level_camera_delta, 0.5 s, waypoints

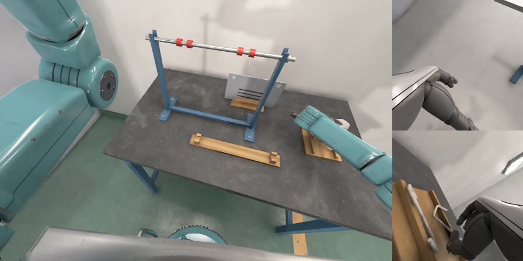R 549 529 335, 43 89 -15, 90 -39 21, 6, tips 18 32 106, 18 62 108, 6 43 74. L -51 -132 368, 83 -2 56, 55 22 -81, 96, tips 15 12 123, 21 -106 124, 4 -106 125. Base. Camera 1305, 0 81 58, 100 0 0

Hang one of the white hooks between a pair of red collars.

R507517498500499501499t500500500i500499500m500500501 L500500499500500500500 B500500500
